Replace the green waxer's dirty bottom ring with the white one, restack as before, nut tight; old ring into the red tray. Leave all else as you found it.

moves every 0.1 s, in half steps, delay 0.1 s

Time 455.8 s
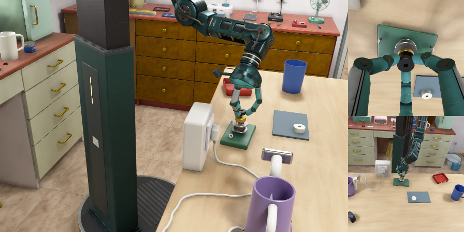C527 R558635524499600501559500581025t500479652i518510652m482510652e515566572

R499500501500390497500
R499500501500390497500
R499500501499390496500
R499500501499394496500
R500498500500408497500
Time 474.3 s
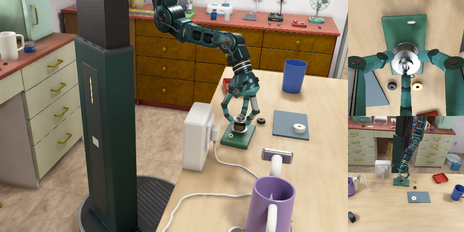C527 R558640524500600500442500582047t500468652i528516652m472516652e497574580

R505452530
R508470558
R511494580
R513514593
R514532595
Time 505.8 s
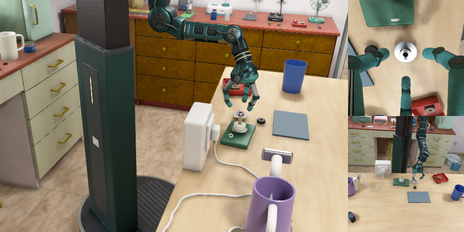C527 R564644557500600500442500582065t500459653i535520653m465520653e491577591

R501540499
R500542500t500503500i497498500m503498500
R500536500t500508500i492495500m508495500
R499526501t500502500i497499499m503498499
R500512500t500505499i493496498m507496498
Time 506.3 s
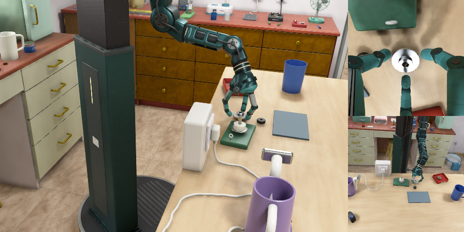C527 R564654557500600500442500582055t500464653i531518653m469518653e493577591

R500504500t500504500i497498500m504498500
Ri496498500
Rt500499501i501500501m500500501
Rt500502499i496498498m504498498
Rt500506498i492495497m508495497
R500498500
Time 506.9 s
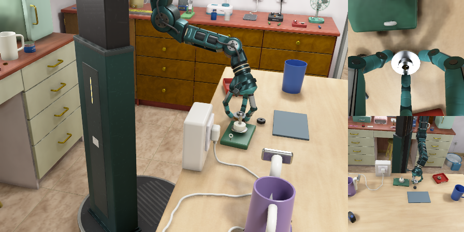C527 R564655557500600500442500582049t500466653i528516652m472516653e493577591

R500490500t500507498i492495498m508495498
R500482500
R500474500
R500472500
R500482500
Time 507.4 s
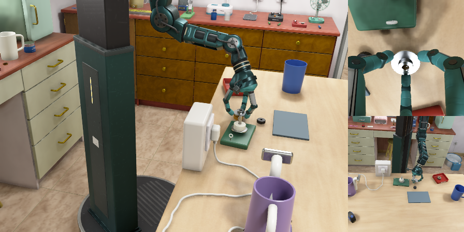C527 R564652557501600500442500582047t500467652i527516652m473515652e492577591

hold
hold
R498480493
R497460483
R492446459
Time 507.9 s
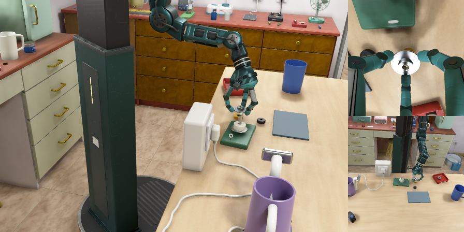C527 R564648557501600500442500582047t500467652i527516652m473515652e492577591

R489440437
R486442420
R484450410
R483462406
R484472410
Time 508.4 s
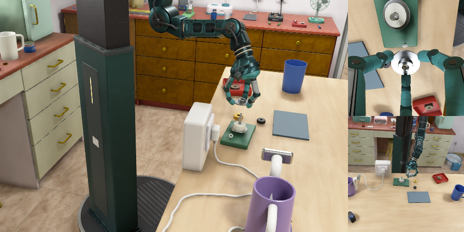C527 R560634540501600500442500582047t500467652i527516652m473515652e493576587

R486492431
R491508455499500501500
R495510479
hold
R500500500
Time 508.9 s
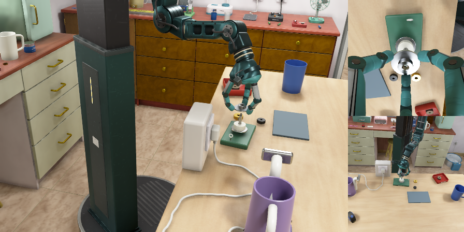C527 R557632524500600500442500582047t500467652i527516652m473515652e497575581

hold
R500502500
R500508500
R500516503
R500520503
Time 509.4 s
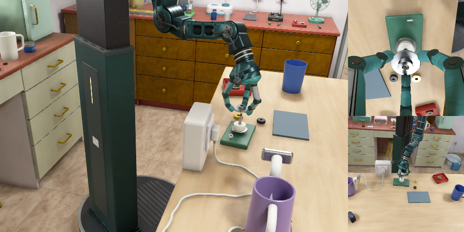C527 R557632524500600500442500582047t500467652i527516652m473515652e497575581

R499522501
R500520500
R500522500
R500526500
R500532500
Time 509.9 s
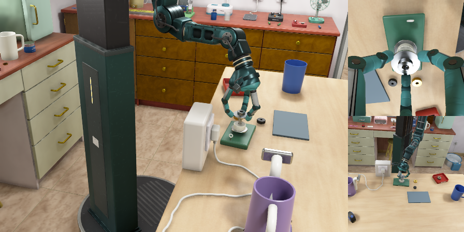C527 R557638524500600500442500582047t500467652i527516652m473515652e497575581

R500532500
R500528500
R499516501
hold
hold
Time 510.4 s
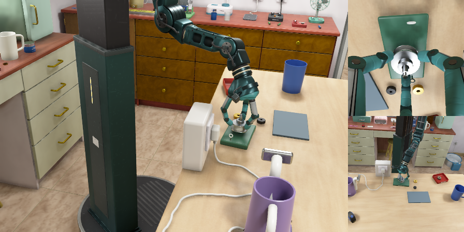C527 R557645524500600500442500582047t500467652i527516652m473515652e497575580

R500500500t500505499i494497498m506497498
R500500500500502500500t500502499i498499499m502499499
Rt500499500i501500500m499500500
Ri501501500m499501500
Rt500498500i502501500m498501500
Rt500497500i502501500m498501500
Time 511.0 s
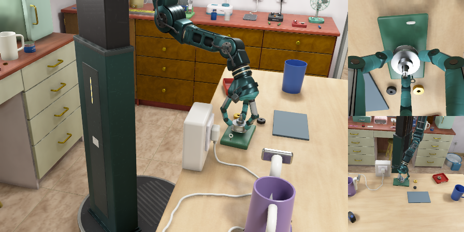C527 R557645524500600500443500582050t500466652i529517652m472516653e497575580

Rt500494500i505503500m494504500
Ri505503500
R500492500t500497500
R500474500
R500456500
R500440500
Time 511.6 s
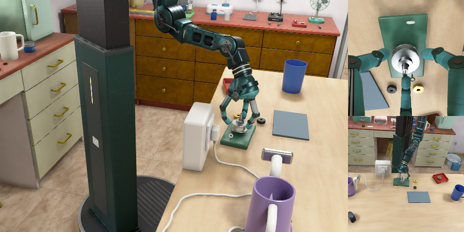C527 R557643524500600500443500582063t500460652i534520652m466520653e497575580

R502438513t500505500i496498500m505497500
R505450538
R508474564t500505500i496498500
R513500582t500501500i499500500m501500500
R514522592t500504499i496497499m505497499
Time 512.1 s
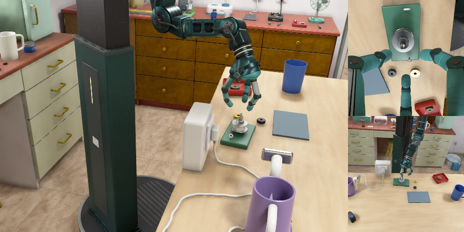C527 R558630531500600500443501582054t500465652i531518652m470517653e494576584

R514536592t500501500i499499500m501499500
R514546583t500501500i498499500m503499500
R511556572t500504499i494497499m506497498
R508556555t500501500i499500500m501499500
R505550532m498501500
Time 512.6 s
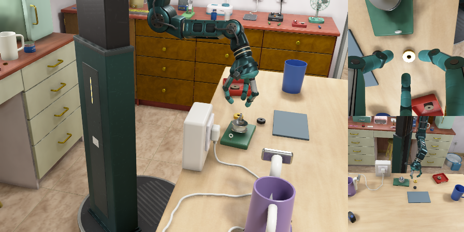C527 R562640554500600499443500582047t500467652i528516652m473515652e490577591

R502534516
R500516506
hold
hold
R500518500
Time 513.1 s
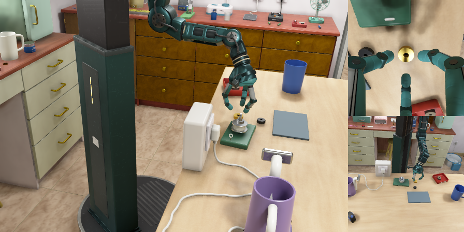C527 R563648558500600500443500582048t500468652i528516652m472516652e491577592

R500536500t500502500i499499500m502499500
R500540500t500507500i494496500m507496500
R501532499t500503500i499499500m502499500
R500520500t500503499i495497499m505497499
R500508500t500501500i499500500m501499500
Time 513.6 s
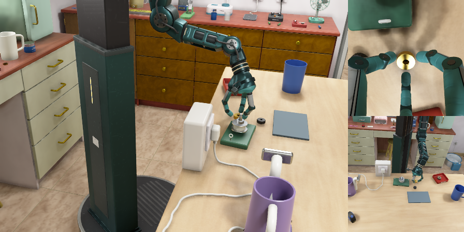C527 R563655558500600500443500582039t500473652i525514652m476514652e493577591

Rt500503501i497498501m503498501
Rm503498501
Rt500504500i497498500m504498500
Rt500502499m502499499
R500496500t500504499i495497498m505497498
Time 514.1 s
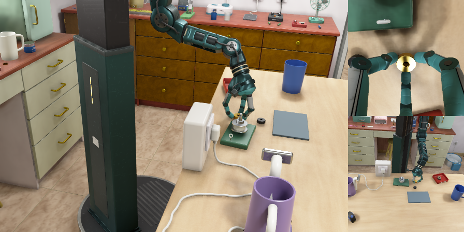C527 R563656558500600500443500582033t500475653i522513653m479512653e493577591

R499478501t500503499
R499456499
R498440484t500503499
R495432468
R492432445
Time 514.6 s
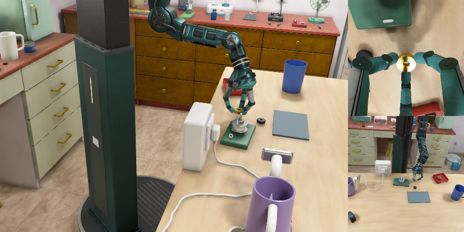C527 R562648557500600500443500582032t500476652i521512652m479512652e491577591

R489440428t500504498i495497498m505497498
R489448417
R489454411
R489464411t500504499
R489476417
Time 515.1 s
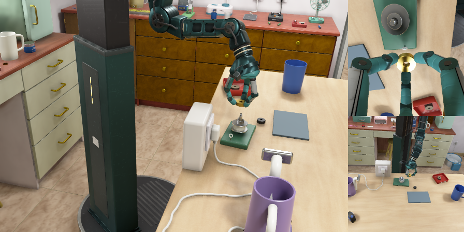C527 R560633538500600500443500582031t500476652i521512652m480512652e493576587

R490496438
R492508459
R497508480
hold
hold
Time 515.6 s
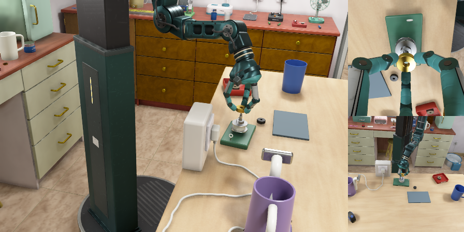C527 R557632524500600500443500582031t500476652i521512652m480512652e497575580

hold
R500500500
R500502500
R500508500
R501514501
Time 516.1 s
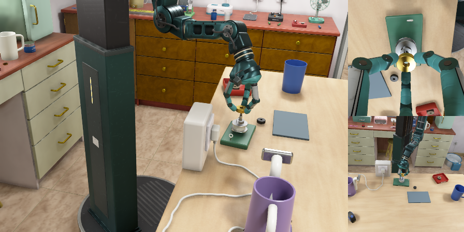C527 R558632524500600500443500582031t500476652i521512652m480512652e497575581

R501516501
R501516501
R500518500
R500520500
R500520500
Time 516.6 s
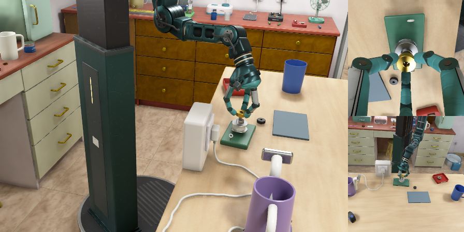C527 R558636524500600500443500582031t500476652i521512652m480512652e497575580

R500518500
R500510500
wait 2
R500500500t500503499i496498499m504498499
Rt500501500i499499500m501499500
Rt500499500i501500500m499500500
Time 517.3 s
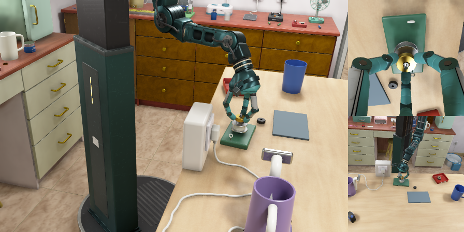C527 R558640524500600500443500582031t500476652i521512652m479512652e497575580

Rt500499500i501501500m499501500
Rt500498500i502501500m498501500
Rt500497500i502501500m498501500
Rt500494500i505503500m495503500
hold
R500490500
R500464500
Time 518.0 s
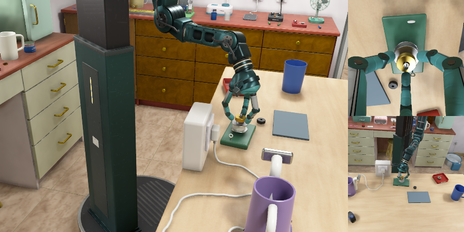C527 R558640524500600500443500582044t500469653i527515653m474515653e497575580

R506450508t500501500i499499500m501500500
R525460526
R542482546
R558504558
R562522565
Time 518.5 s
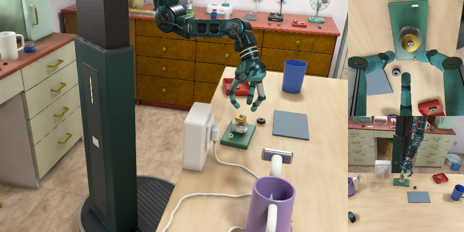C527 R564632530500600500443500582043t500470653i526515653m474515653e498575582

R562532565
R558538561
R550544554
R540546545
R526540528
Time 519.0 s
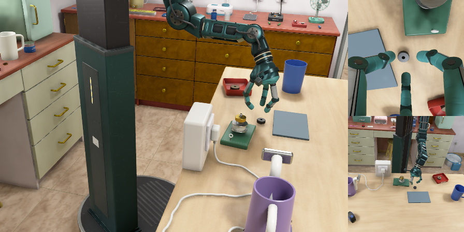C527 R579641546500600500443500582043t500470653i526515653m474515653e507572584

R514530514
hold
R500504500
hold
hold
